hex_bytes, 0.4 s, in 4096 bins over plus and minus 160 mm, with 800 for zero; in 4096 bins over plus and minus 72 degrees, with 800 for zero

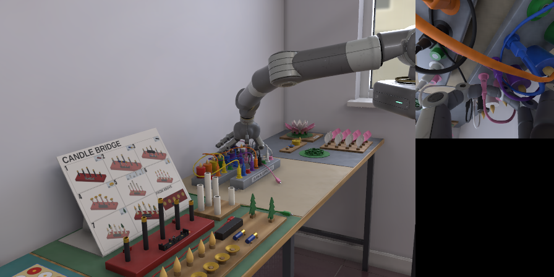R 150 508 1811, -1 92 40, -99 -6 12, 5, tips 0 -16 157, 30 125 157, 0 12 159, -30 126 155. Base. Camera 570, -1 23 97, 100 4 0

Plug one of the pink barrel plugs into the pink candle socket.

82D7FF86E800800800FFF800800800800800800800800800800800800800800800
